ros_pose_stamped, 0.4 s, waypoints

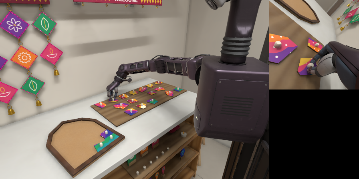R 578 -373 788, 3 3 -100, 68 73 5, 3, tips 12 27 105, 13 49 106, 5 37 62, -8 34 55, -18 33 50. Base. Camera 204 484 1255, 23 -88 -40, -97 -24 -3
pose: {position: {x: 0.5778, y: -0.3729, z: 0.7877}, orientation: {x: 0.365, y: 0.931, z: 0.022, w: 0.009}}
gripper: {position: 0.0030}
thumb: {thumb_x: 0.0124, thumb_y: 0.0272, thumb_z: 0.1049}
index: {index_x: 0.0132, index_y: 0.0489, index_z: 0.1056}
middle: {middle_x: 0.0048, middle_y: 0.0367, middle_z: 0.0619}
ring: {ring_x: -0.0081, ring_y: 0.0336, ring_z: 0.0549}
little: {little_x: -0.0179, little_y: 0.0329, little_z: 0.0495}
base: {forward: 0.0000, left: 0.0000, turn_left: 0.000}

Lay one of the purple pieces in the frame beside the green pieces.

pose: {position: {x: 0.5783, y: -0.3733, z: 0.8097}, orientation: {x: 0.365, y: 0.931, z: 0.022, w: 0.009}}
gripper: {position: 0.0006}
thumb: {thumb_x: 0.0126, thumb_y: 0.0308, thumb_z: 0.1042}
index: {index_x: 0.0130, index_y: 0.0465, index_z: 0.1050}
middle: {middle_x: 0.0048, middle_y: 0.0367, middle_z: 0.0599}
ring: {ring_x: -0.0081, ring_y: 0.0336, ring_z: 0.0529}
little: {little_x: -0.0179, little_y: 0.0329, little_z: 0.0487}
